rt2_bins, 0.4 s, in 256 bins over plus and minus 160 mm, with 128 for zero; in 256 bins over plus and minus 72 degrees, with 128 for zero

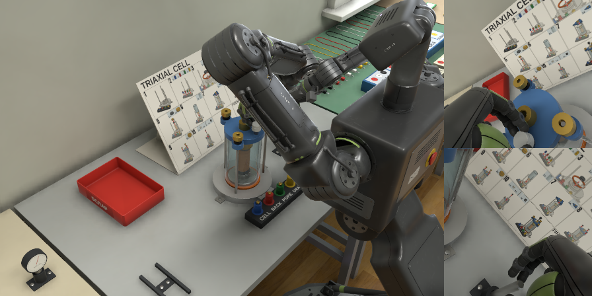R 387 -132 103, 0 0 -100, 94 34 0, 21, tips 15 29 124, 24 65 126, 7 65 125, -10 40 66, -22 39 59. L 340 74 240, -4 4 -100, -95 -32 2, 16, tips 17 -30 124, 23 -59 125, 6 -63 125, -10 -40 62, -21 -39 57. Base. Camera -288 909 965, 53 -59 -62, -74 -67 1

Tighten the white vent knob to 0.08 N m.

0 128 128 128 128 128 128 202 128 128 128 128 128 128 128 128 128 128 128 128 128 128 128 126 128 128 125 131 50 253 128 128 128 128 128 128 128 128 128 128 128 126 128 128 126 128 128 128
